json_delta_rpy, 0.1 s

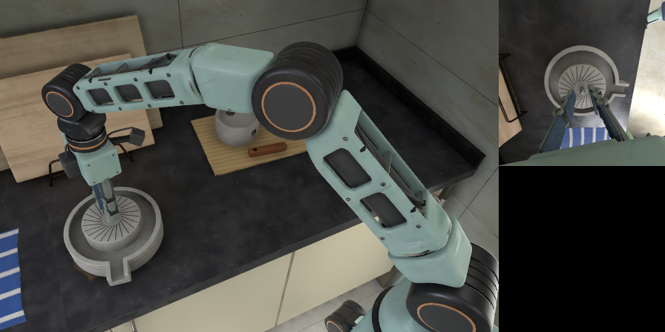R 584 265 110, 0 5 -100, -100 6 1, 32. Base. Camera 58 394 771, 47 -47 -74, -68 -74 4

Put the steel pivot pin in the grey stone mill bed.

{"arm": {"rotation": {"roll": -0.3, "pitch": 0.0, "yaw": 0.0}}}
